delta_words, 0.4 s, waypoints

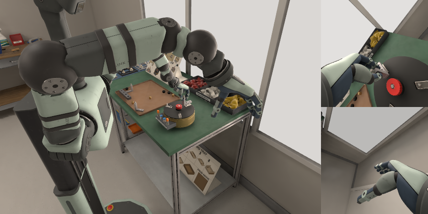R 164 304 425, 0 100 0, 100 0 6, 81, tips 13 -10 103, 18 89 104, 3 89 105, -11 90 102. L 93 621 1039, 1 100 1, -87 2 -50, 7, tips 13 -29 104, 20 -50 105, 5 -49 105, -8 -36 47. Base. Camera 762, -4 54 84, 100 7 0

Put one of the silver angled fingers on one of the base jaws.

L down 4 near 2 tipaway 1 close 7t501488496i499505499m500505498r500500500 B500500500
